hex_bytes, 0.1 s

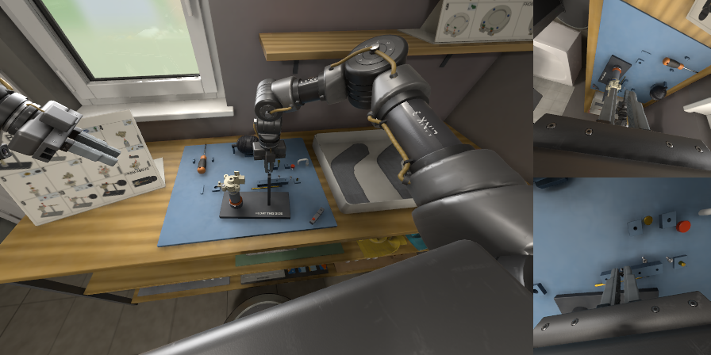R 8 508 476, 0 100 0, 99 0 12, 8. L -349 273 295, 54 83 16, -28 0 96, 18. Base. Head -16 50. Camera 1400, 0 76 65, 100 0 0

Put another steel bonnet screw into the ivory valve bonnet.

8027597288028037D5FFF800800800800800800D6F800800800800800
